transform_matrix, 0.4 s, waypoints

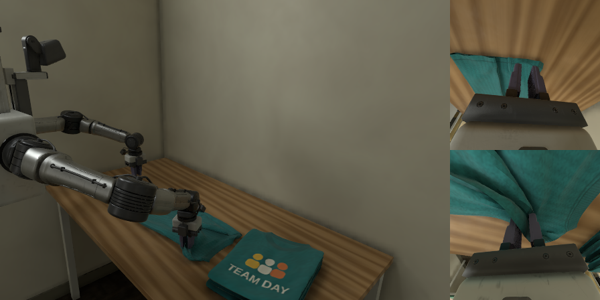R 408 -500 30, 0 0 -100, 38 -92 0, 18. L 591 65 101, 0 0 -100, 99 -13 0, 16. Base. Camera -271 -1211 690, 75 60 -29, 63 -77 3
right matrix: 0.923 0.384 0.005 0.408 0.384 -0.923 0.003 -0.500 0.005 -0.001 -1.000 0.030; gripper: 0.018
left matrix: 0.130 0.991 -0.003 0.591 0.991 -0.130 0.003 0.065 0.003 -0.003 -1.000 0.101; gripper: 0.016
base: 0.000 0.000 0.000

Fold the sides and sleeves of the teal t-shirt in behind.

right matrix: 0.904 0.428 0.004 0.407 0.428 -0.904 0.003 -0.497 0.005 -0.001 -1.000 0.033
left matrix: 0.130 0.991 -0.003 0.591 0.991 -0.130 0.003 0.064 0.002 -0.003 -1.000 0.101
